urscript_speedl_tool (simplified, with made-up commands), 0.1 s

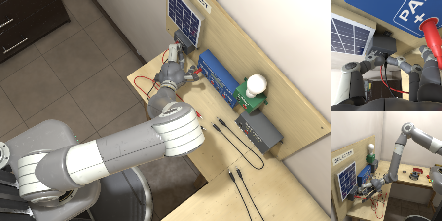R 53 1258 635, 25 31 92, 24 90 -37, 3, tips 0 -16 160, 30 95 176, 0 10 162, -30 95 176. Base. Camera 1388, 0 95 30, 100 0 0

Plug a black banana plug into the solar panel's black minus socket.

speedl(in_tool([0.000, 0.000, 0.000, 0.00, 0.00, 0.00]), a=5)
rq_move(255)
set_thumb([0.000, 0.000, 0.000])
set_index([0.000, 0.000, 0.000])
set_middle([0.000, 0.000, 0.000])
set_ring([0.000, 0.000, 0.000])
set_base([0.000, 0.000, 0.00])
